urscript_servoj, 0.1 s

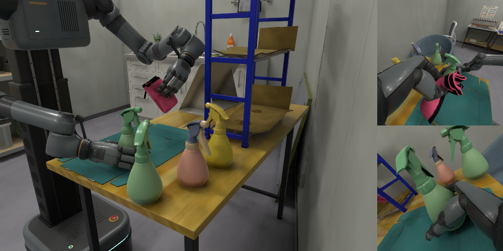R joints -2 12 -21 87 83 -26 0, 522 -18 44, 10 93 -34, 99 -11 -1, 96, tips 17 -15 121, 29 108 122, 6 109 123, -18 109 120. L joints 16 40 -13 104 88 -78 -1, 504 144 216, -44 -48 -76, -75 67 1, 7, tips 16 -25 123, 24 -48 124, 6 -49 125, -13 -48 122. Torso joints 730. Base. Camera 1148 -535 413, -58 75 -34, 79 61 -1
servoj([-0.0395, 0.2175, -0.3613, 1.5218, 1.4465, -0.4618, 0.0076]) # right
rq_move(0) # right
set_thumb([0.017, -0.015, 0.121]) # right
set_index([0.029, 0.108, 0.122]) # right
set_middle([0.006, 0.109, 0.123]) # right
set_ring([-0.018, 0.109, 0.120]) # right
servoj([0.2827, 0.6948, -0.2227, 1.8109, 1.5347, -1.3559, -0.0231]) # left
rq_move(236) # left
set_thumb([0.016, -0.025, 0.123]) # left
set_index([0.024, -0.048, 0.124]) # left
set_middle([0.006, -0.049, 0.125]) # left
set_ring([-0.013, -0.048, 0.122]) # left
set_torso([0.730])
set_base([0.000, 0.000, 0.0000])

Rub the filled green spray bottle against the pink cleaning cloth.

servoj([-0.0378, 0.2169, -0.3608, 1.5193, 1.4480, -0.4621, 0.0062]) # right
set_thumb([0.017, -0.017, 0.119]) # right
set_index([0.029, 0.097, 0.124]) # right
set_middle([0.006, 0.098, 0.125]) # right
set_ring([-0.017, 0.099, 0.121]) # right
servoj([0.2846, 0.6944, -0.2233, 1.8086, 1.5359, -1.3575, -0.0249]) # left
rq_move(255) # left
set_thumb([0.021, -0.062, 0.108]) # left
set_index([0.022, -0.027, 0.114]) # left
set_middle([0.006, -0.037, 0.118]) # left
set_ring([-0.012, -0.049, 0.121]) # left
set_base([0.000, 0.000, 0.0002])
